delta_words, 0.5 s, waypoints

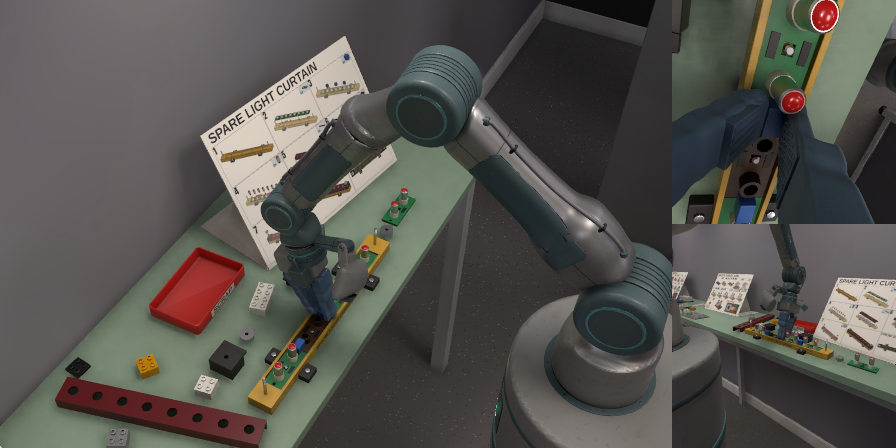R -18 1241 1001, 24 96 -13, 84 -28 -47, 13. Base. Camera 1276, 0 71 70, 100 0 0

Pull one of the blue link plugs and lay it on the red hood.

R up 22 near 1 tipaway 0 close 13 B500500500
